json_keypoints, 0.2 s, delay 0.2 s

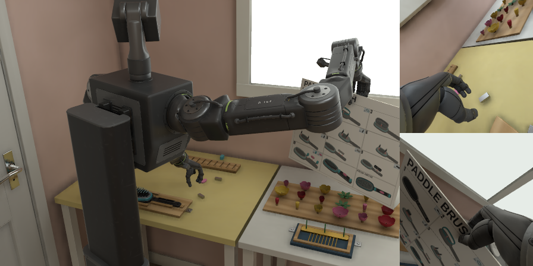R 558 -403 1283, 0 0 -100, 100 0 0, 0, tips 12 30 105, 16 42 105, 4 41 103, -11 38 102, -23 41 92. L 380 130 872, 0 0 -100, -100 7 0, 32, tips 13 -17 105, 20 -61 105, 5 -62 105, -8 -34 55, -18 -33 50. Base. Camera -708 -958 1758, 66 64 -40, 68 -73 -4
{"right": {"points": [558.0, -402.1, 1402.7, 548.5, -402.5, 1282.6, 568.5, -402.5, 1282.7], "thumb": [12.1, 30.2, 104.6], "index": [16.1, 41.9, 105.3], "middle": [3.7, 41.2, 102.5], "ring": [-10.9, 37.8, 101.9], "little": [-23.4, 41.3, 91.6]}, "left": {"points": [380.2, 129.8, 992.3, 354.6, 132.1, 872.2, 406.2, 128.4, 872.3], "thumb": [12.6, -17.0, 104.6], "index": [20.1, -61.1, 105.4], "middle": [5.1, -61.5, 105.2], "ring": [-8.3, -33.7, 55.4], "little": [-18.1, -32.9, 49.9]}, "base": [0.0, 0.0, 0.000]}

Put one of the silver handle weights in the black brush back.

{"right": {"points": [557.6, -402.0, 1403.6, 548.2, -402.4, 1283.5, 568.2, -402.4, 1283.6], "thumb": [12.0, 45.3, 98.5], "index": [16.3, 32.2, 101.7], "middle": [3.8, 39.8, 101.8], "ring": [-10.3, 35.4, 100.9], "little": [-23.3, 41.2, 91.5]}, "left": {"points": [396.2, 111.7, 954.8, 372.5, 114.7, 834.7, 421.5, 108.2, 835.0], "thumb": [12.6, -17.9, 104.6], "index": [19.7, -59.6, 105.0], "middle": [5.2, -60.0, 104.8], "little": [-17.5, -32.9, 50.1]}, "base": [0.1, 0.2, 0.000]}
